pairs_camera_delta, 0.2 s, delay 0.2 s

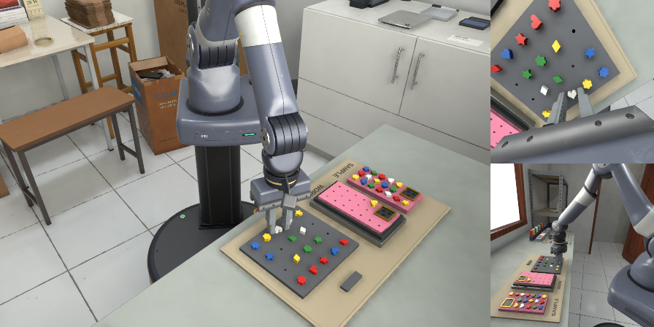R 69 129 868, 0 81 59, -93 22 -30, 23. Base. Camera 1470, -1 -81 -59

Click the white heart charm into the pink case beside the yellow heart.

position x=+0 y=-1 z=+0 grip=-23 | base forward=+0 left=+0 turn_left=+0.0
